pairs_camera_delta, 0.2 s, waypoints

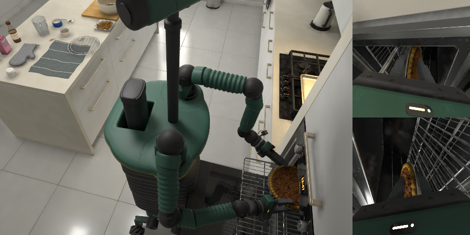R 524 411 1205, 94 5 33, -19 88 43, 35. L 558 244 1341, 74 65 -15, 5 -28 -96, 35. Base. Camera 2273, 1 -63 -77

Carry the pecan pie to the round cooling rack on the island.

R: position x=+0 y=+1 z=+0 grip=-3 | L: position x=+1 y=+0 z=-1 grip=-3 | base forward=+0 left=+0 turn_left=+0.0
